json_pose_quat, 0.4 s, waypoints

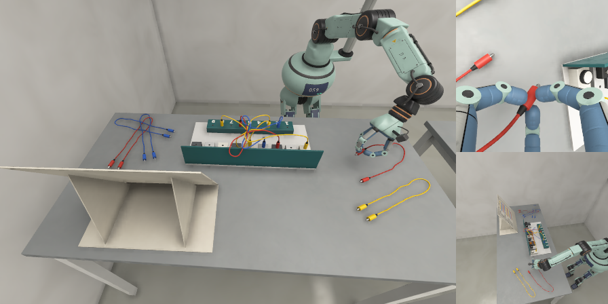R 701 -130 103, 16 -50 -85, -75 -62 22, 13, tips 0 -15 132, 12 7 138, -12 8 132. Base. Camera 1170 -647 688, -67 5 -74, 10 99 -2
{"arm": {"position": [0.701, -0.130, 0.103], "rotation": [0.206, 0.882, -0.383, 0.183], "gripper": 0.013, "thumb": [0.000, -0.015, 0.132], "index": [0.012, 0.007, 0.138], "middle": [-0.012, 0.008, 0.132]}, "base": [0.000, 0.000, 0.000]}

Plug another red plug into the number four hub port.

{"arm": {"position": [0.645, -0.200, 0.161], "rotation": [0.101, 0.857, -0.488, 0.129], "gripper": 0.000, "thumb": [0.000, -0.011, 0.129], "index": [0.012, 0.007, 0.140], "middle": [-0.007, 0.002, 0.127]}}
